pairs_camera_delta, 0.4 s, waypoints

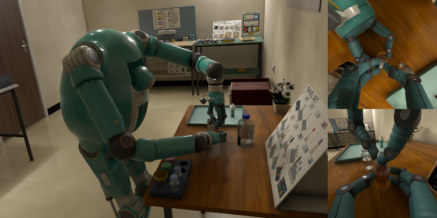R 236 115 1280, 47 -6 88, 88 9 -46, 28, tips 0 -23 145, 12 22 146, -12 22 146. L 233 62 1269, 7 96 28, -47 -21 85, 4, tips 0 9 144, 12 -13 147, -12 -11 146. Base. Camera 587, -8 -94 -34

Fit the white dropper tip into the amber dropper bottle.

R: position x=+0 y=+0 z=+0 rotation rx=+0.1 ry=+0.0 rz=+0.0 grip=-15 thumb thumb_x=+0 thumb_y=+27 thumb_z=-12 index index_x=+0 index_y=-22 index_z=-8 middle middle_x=+0 middle_y=-22 middle_z=-8 | L: position x=+0 y=+3 z=+1 rotation rx=+0.1 ry=+0.0 rz=-0.1 grip=-4 thumb thumb_x=+0 thumb_y=-3 thumb_z=-1 index index_x=+0 index_y=+6 index_z=-2 middle middle_x=+0 middle_y=+4 middle_z=-2 | base forward=+0 left=+0 turn_left=+0.0
